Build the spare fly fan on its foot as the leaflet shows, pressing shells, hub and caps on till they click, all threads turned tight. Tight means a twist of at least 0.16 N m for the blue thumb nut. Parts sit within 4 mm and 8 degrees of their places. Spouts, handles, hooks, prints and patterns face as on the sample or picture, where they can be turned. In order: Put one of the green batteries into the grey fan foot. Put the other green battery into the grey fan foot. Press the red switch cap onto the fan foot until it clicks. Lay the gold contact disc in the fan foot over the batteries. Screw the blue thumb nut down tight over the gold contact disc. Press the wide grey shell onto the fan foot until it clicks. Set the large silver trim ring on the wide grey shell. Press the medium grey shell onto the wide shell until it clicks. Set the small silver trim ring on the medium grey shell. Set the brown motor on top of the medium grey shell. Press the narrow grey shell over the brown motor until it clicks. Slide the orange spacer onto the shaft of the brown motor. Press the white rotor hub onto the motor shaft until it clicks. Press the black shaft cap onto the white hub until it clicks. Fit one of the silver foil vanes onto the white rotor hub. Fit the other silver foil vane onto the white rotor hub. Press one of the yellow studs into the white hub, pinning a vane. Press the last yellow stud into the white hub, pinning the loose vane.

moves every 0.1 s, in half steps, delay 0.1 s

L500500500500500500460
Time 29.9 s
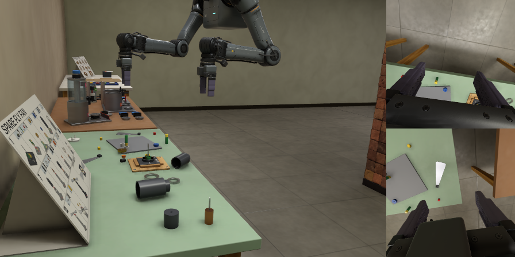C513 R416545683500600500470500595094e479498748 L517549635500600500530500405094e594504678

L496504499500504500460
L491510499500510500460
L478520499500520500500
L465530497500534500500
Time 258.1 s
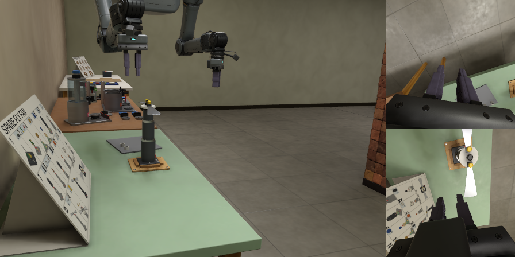C513 R449521536500600500596500529025e414492615 L529542658500600500474500403027e489496738

hold
R500500500
hold
hold
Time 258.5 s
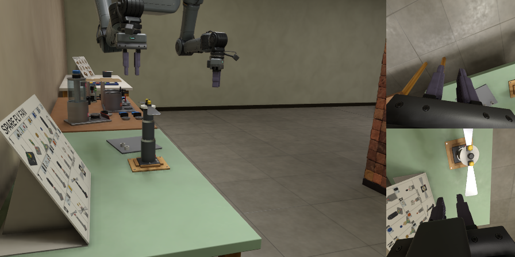C513 R449521536500600500596500529025e414492615 L529542658500600500474500403027e489496738

hold
hold
hold
hold
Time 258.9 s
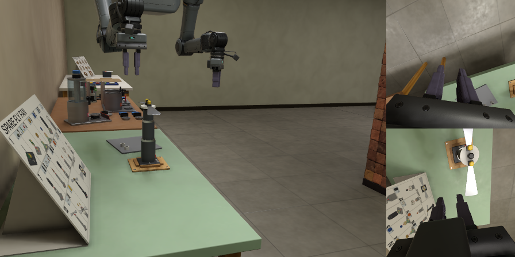C513 R449521536500600500596500529025e414492615 L529542658500600500474500403027e489496738

done
